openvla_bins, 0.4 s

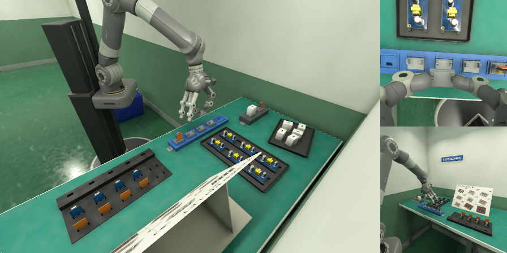R 55 -77 810, 17 89 43, -76 39 -51, 28, tips 0 -29 158, 30 102 172, 0 23 160, -30 100 174. Base. Camera 564, 0 -80 -61

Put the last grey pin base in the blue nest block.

194 105 171 128 131 128 22 128 128 128 128 127 129 128 128 128 128 128 128 128 128 128
